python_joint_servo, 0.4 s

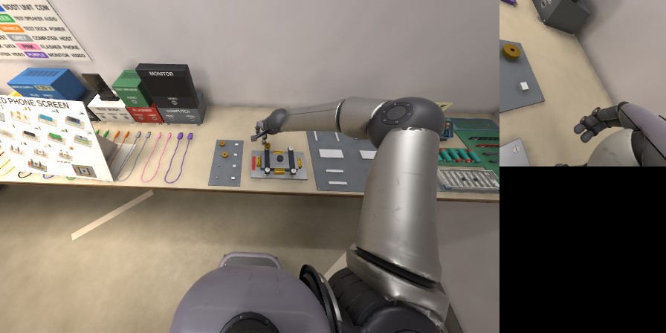R joints 115 19 39 87 83 24 -123, 596 -27 67, 0 0 -100, 94 35 0, 39, tips 16 14 105, 20 66 105, 6 66 105, -8 34 55. Torso joints 764. Base. Head 2 58. Camera 120 3 598, 53 2 -85, 4 -100 0
arm.servo_j([2.003, 0.332, 0.686, 1.521, 1.449, 0.426, -2.138])
arm.gripper.move(0.039)
arm.move_thumb(0.016, 0.014, 0.105)
arm.move_index(0.020, 0.066, 0.105)
arm.move_middle(0.006, 0.066, 0.105)
arm.move_ring(-0.008, 0.034, 0.055)
torso.move(0.764)
base.move(0.000, 0.000, 0.000)
head.move(0.043, 1.010)

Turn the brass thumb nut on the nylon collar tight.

arm.servo_j([2.026, 0.392, 0.658, 1.567, 1.426, 0.407, -2.146])
arm.gripper.move(0.037)
arm.move_thumb(0.011, 0.016, 0.104)
